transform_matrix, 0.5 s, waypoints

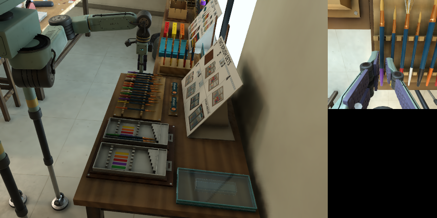R 541 425 856, 0 0 -100, 0 -100 0, 11. Base. Camera 661 -756 1517, 1 79 -61, 99 6 10
matrix: 1.000 0.003 0.002 0.541 0.003 -1.000 -0.003 0.425 0.002 0.003 -1.000 0.856; gripper: 0.011
base: 0.000 0.000 0.000

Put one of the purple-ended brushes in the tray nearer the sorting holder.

matrix: 1.000 0.003 0.002 0.544 0.003 -1.000 0.000 0.427 0.002 0.000 -1.000 0.838
